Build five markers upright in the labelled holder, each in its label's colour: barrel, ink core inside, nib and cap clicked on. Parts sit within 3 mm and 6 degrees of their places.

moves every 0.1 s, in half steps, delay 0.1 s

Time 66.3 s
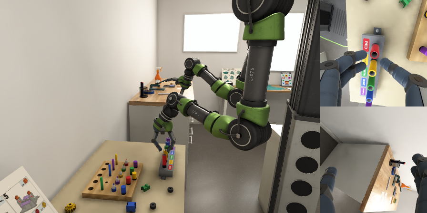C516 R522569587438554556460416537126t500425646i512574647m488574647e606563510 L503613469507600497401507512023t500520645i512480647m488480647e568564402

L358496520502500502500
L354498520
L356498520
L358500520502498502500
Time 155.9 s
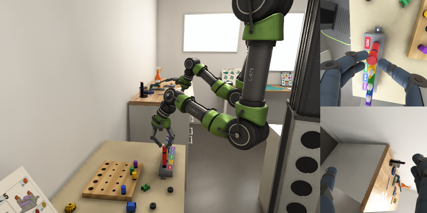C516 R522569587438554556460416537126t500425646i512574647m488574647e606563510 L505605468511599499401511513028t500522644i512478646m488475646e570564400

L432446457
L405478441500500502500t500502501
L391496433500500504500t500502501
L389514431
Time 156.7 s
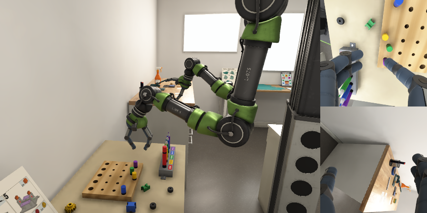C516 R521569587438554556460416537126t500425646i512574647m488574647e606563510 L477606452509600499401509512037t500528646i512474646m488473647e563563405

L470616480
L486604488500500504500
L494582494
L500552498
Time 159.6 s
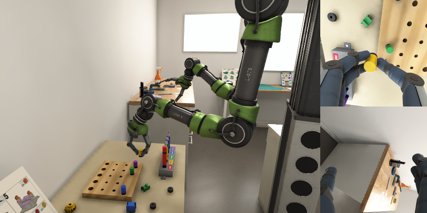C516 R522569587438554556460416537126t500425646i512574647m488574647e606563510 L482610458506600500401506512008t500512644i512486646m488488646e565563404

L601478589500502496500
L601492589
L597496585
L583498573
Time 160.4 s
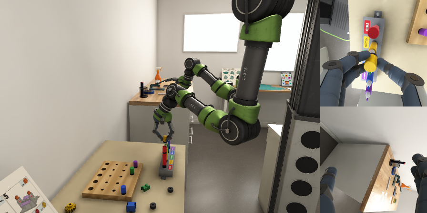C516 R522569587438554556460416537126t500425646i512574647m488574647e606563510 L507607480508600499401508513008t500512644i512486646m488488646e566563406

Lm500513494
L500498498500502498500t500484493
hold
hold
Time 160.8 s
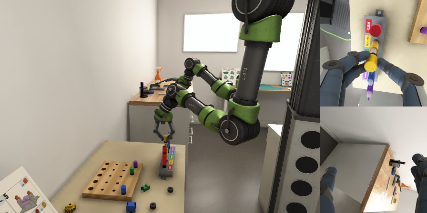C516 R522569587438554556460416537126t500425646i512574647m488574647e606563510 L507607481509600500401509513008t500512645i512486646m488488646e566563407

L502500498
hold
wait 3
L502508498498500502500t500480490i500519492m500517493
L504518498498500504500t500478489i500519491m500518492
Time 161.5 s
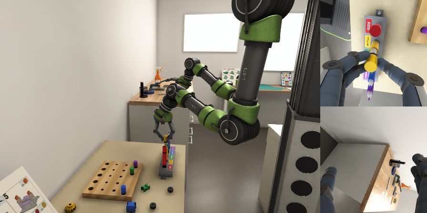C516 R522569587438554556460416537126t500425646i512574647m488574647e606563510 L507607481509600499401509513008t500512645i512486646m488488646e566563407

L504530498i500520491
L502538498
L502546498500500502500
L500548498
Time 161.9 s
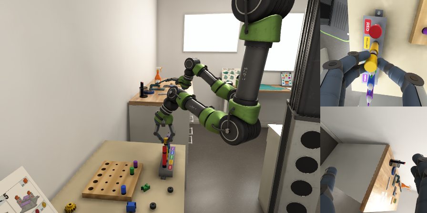C516 R522569587438554556460416537126t500425646i512574647m488574647e606563510 L507612481507600498401508513008t500512644i512486646m488488646e566563406

L500546498
L500540498
L504538496t500476487i500522489m500520490
L504528496t500472483i500523489m500522490
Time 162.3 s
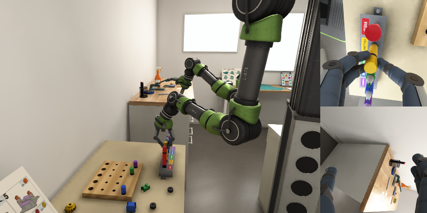C516 R522568587438554556460416537126t500425646i512574647m488574647e606562510 L507617481506600499401506513007t500512644i512486646m488490645e566563406

L502508494t500469480i500526487m500523489
L502492494t500471482
L502490494
Li500529487
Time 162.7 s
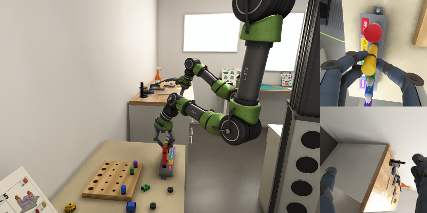C516 R522569587438554556460416537126t500425646i512574647m488574647e606563510 L507618481507600499401507513004t500509642i512483646m488492644e566563406

Lt500474485i500528487m500518490
Lt500480489i500524490m500514493
L502496498t500482491i500523491m500512494
hold
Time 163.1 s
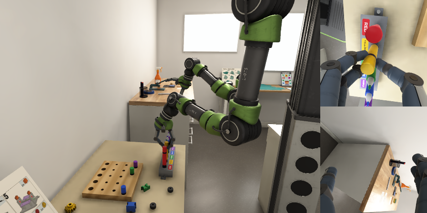C516 R522569587438554556460416537126t500425646i512574647m488574647e606563510 L507617481507600498401507513004t500509642i512482647m488493644e567563406

Li500523490
hold
L500496500
hold
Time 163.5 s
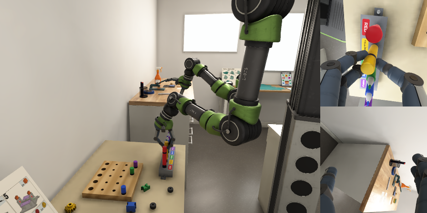C516 R521569587438554556460416537126t500425646i512574647m488574647e606563510 L507617481507600498401507513004t500509643i512482647m488493644e567563406

hold
hold
hold
hold
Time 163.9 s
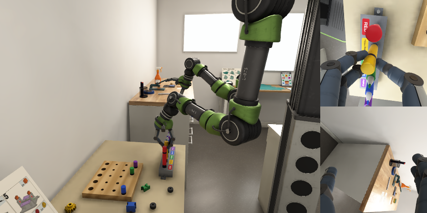C516 R522569587438554556460416537126t500425646i512574647m488574647e606563510 L507617481507600498401507513004t500509643i512482647m488493644e566563406

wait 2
Lt500490496i500512496m500506497
Lt500500499i500501500m500501500
L500498498t500501500i500499500m500498500
Lt500502500i500498500m500497500
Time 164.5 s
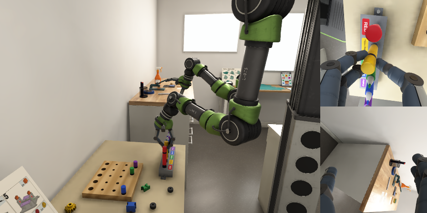C516 R522569587438554556460416537126t500425646i512574647m488574647e606563510 L507617481507600498401507513007t500511643i512481647m488493645e566563406

Lt500503500i500497500m500496500
Lt500509501i500493499m500488501
Lt500513502i500490499m500481502
Lt500512502i500494500m500485502
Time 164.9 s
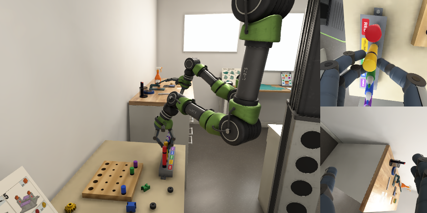C516 R522569587438554556460416537126t500425646i512574647m488574647e606563510 L507617481507600498401507513018t500516644i512476647m488486645e566563406

Lt500508501i500499500
hold
Lt500502500m500499500
L502498498
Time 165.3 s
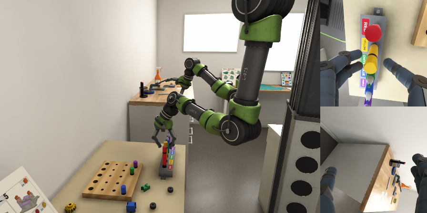C516 R522569587438554556460416537126t500425646i512574647m488574647e606563510 L507617481507600498401507513036t500527645i512473647m488474646e566563406

L502484498
L502460498
L500426496
L498396496
L476400482500498500500
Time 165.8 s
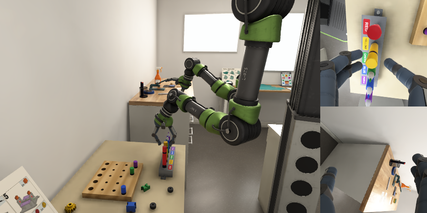C516 R521569587438554556460416537126t500425646i512574647m488574647e606563510 L507611481507600499401507513036t500527645i512473647m488474646e566563406

L438432461
L405468441
L383490429
L379506425500498502500
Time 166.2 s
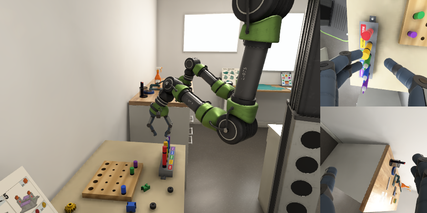C516 R522569587438554556460416537126t500425646i512574647m488574647e606563510 L497598475507600499401507512036t500527645i512473647m488474646e563563409

L379520425
L389544431
L405572441
L427598453502498502500
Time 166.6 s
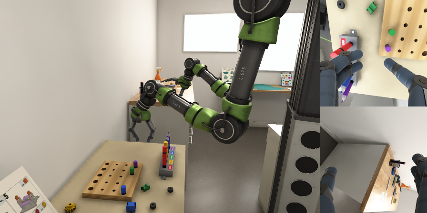C516 R521569587438554556460416537126t500425646i512574647m488574647e606563510 L477603463507600499401507512036t500527645i512473647m488474646e558562410

L448616467
L470616480
L486602488
L496574494
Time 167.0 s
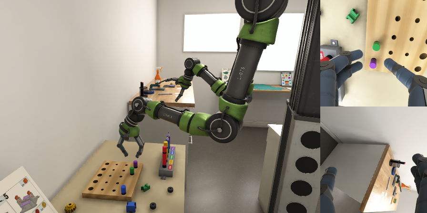C516 R521569587438554556460416537126t500425646i512574647m488574647e606563510 L468621458507600500401507511036t500527645i512473647m488474646e555562410

hold
L502516500
L502504500
hold
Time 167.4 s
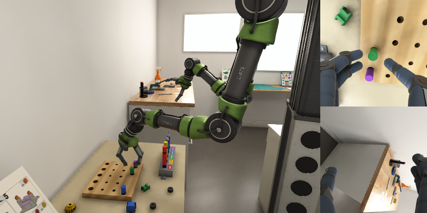C516 R521569587438554556460416537126t500425646i512574647m488574647e606563510 L468628458506600500401506511036t500527645i512473647m488474646e555562410

hold
L502522500t500497500i500505500m500504500
L502544500t500489500i500512500m500512500
L502554500i500512500
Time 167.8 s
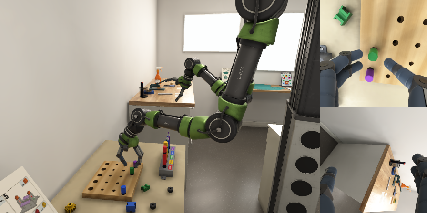C516 R522569587438554556460416537126t500425646i512574647m488574647e606563510 L468630458506600500401506511033t500526645i512475647m488475646e555562410

L500546500t500489500i500511500m500512500
L502530498t500494498i500506498m500505498
L502514498t500498500i500503500m500503500
Lt500494498i500506498m500505498
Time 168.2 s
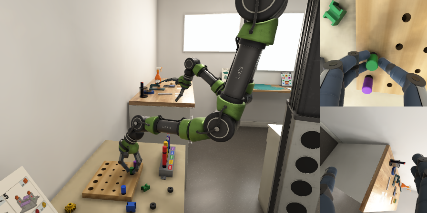C516 R521569587438554556460416537126t500425646i512574647m488574647e606563510 L468637458506600500401506511012t500515645i512486647m488486647e554562411

Lt500484493i500513495m500513495
L502502498t500475487i500519491m500520491
Lt500476487i500519491m500520491
hold
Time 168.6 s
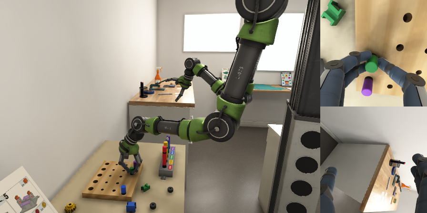C516 R522569587438554556460416537126t500425646i512574647m488574647e606563510 L468637458506600500401506511008t500513644i512489646m488487646e554562411

Lm500521491
L502486498t500478489
L502460500
L508424504
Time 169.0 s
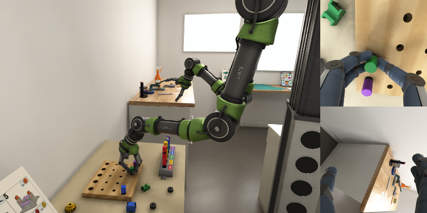C516 R521569587438554556460416537126t500425646i512574647m488574647e606563510 L468636458506600500401506511007t500512643i512489646m488487646e554562411

L516392512
L534376526
L554378543498502498500
L575398561
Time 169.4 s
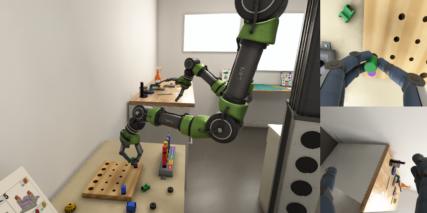C516 R521569587438554556460416537126t500425646i512574647m488574647e606563510 L470622460506600500401506511007t500512643i512489646m488487646e556562410

L591424575
L603452585500502498500
L611474591
L613490593500502496500
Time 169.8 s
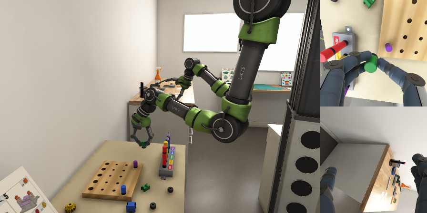C516 R522569587438554556460416537126t500425646i512574647m488574647e606563510 L485608473506600499401506512007t500512643i512489646m488487646e560563411

L611496591
L599498583
L583500569
L559500547502500498500
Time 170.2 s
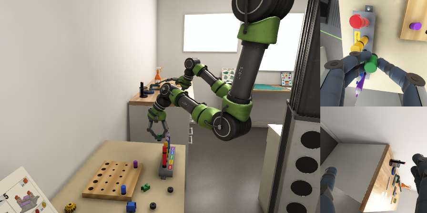C516 R522569587438554556460416537126t500425646i512574647m488574647e606563510 L503607488507600498401507513007t500512643i512489646m488487646e562562414

L534500524t500479489m500522490
hold
hold
hold
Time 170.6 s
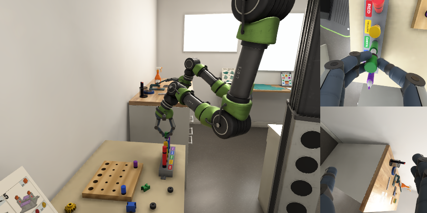C516 R522569587438554556460416537126t500425646i512574647m488574647e606563510 L509607492508600499401508512007t500512643i512489646m488487646e562562415

hold
L502508498502500498500t500473485i500523489m500526486
L502516496502500496500t500472483i500524488m500528485
L502530496
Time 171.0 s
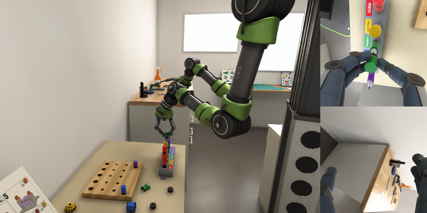C516 R522569587438554556460416537126t500425646i512574647m488574647e606563510 L509608493509600499401509513007t500512643i512489646m488487646e562562415

L500538496t500471483
L500544496
L500548496
L502546498
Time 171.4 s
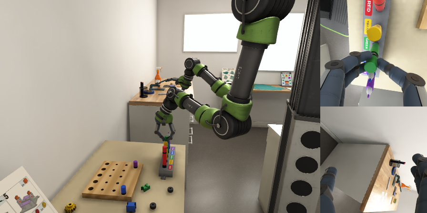C516 R522569587438554556460416537126t500425646i512574647m488574647e606563510 L509614492510599500401510513007t500512643i512489645m488487646e562562415

L502540498
L504538494t500471482i500524487m500526487
L504532492
L502514494
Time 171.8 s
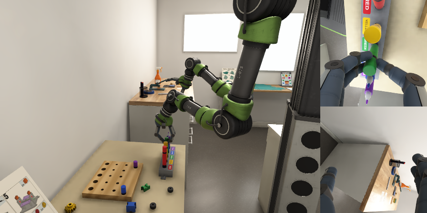C516 R522568587438554556460416537126t500425646i512574647m488574647e606562510 L508617493510600501401509513006t500510642i512489645m488485646e562562415

L502502494
L502498496t500474485
hold
L504500496
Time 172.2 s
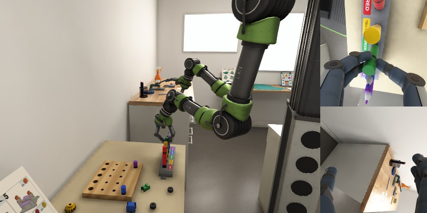C516 R521569588438555556460416537126t500425646i512574647m488574647e606563510 L508617492510599500401510513006t500510642i512489645m488485646e562562415

hold
hold
hold
hold
Lt500486493i500513495m500515494
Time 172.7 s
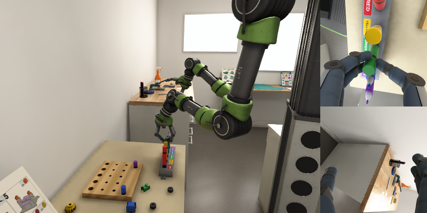C516 R522569587438554556460416537126t500425646i512574647m488574647e606563510 L509617492510599500401510513006t500510642i512489645m488485646e562562414

L502500498t500500501i500501500m500501500
L502498498t500501500i500499500m500499500
L502494498t500502500i500498500m500497500
L502474498t500503499i500497499m500497499
L500446498t500509501i500490500m500492500
L500410498t500515502i500486501m500490500
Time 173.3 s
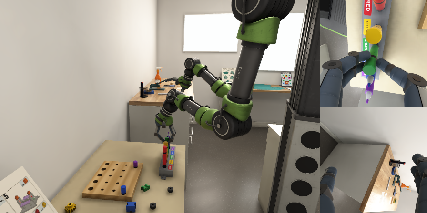C516 R521569587438554556460416537126t500425646i512574647m488574647e606563510 L509615492510599500401510513014t500514642i512486645m488481646e562562414

L496392490t500511502i500489501m500493500
L476412460t500507502i500494501m500497500
L453450423500498500500
L433482395500494500500
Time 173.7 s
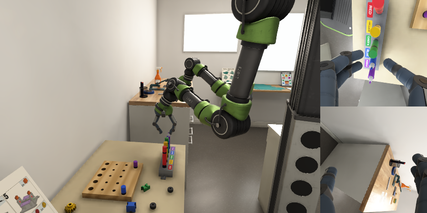C516 R522569587438554556460416537126t500425646i512574647m488574647e606563510 L507601491510600500401510513035t500526644i512474646m488473646e562562415

L425494383500492502500
L423498381500490502500
L423500379498490502500
L423500381498490504500
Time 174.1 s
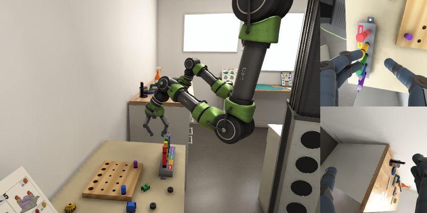C516 R521569587438554556460416537126t500425646i512574647m488574647e606563510 L496598473510600501401509509037t500527645i512474646m488473646e563563408

L423502381498492504500
L423506383498492504500
L425514383498490502500
L427528385498490502500
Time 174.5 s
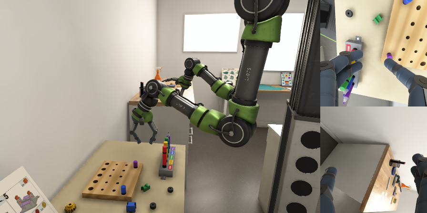C516 R522569587438554556460416537126t500425646i512574647m488574647e606563510 L483599454508600501400508504037t500527645i512474646m488473646e564563405

L429542387498490504500
L435562395498492504500
L441578407498492504500
L455598427500492502500
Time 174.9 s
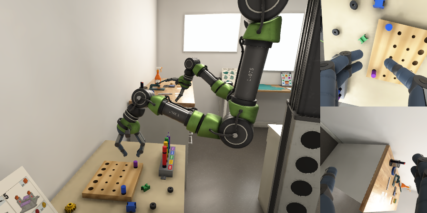C516 R521569587438554556460416537126t500425646i512574647m488574647e606563510 L471605436507600501400507498037t500527645i512474646m488473646e563563404

L467608448500492502500
L480602468
L490582482
L498552492
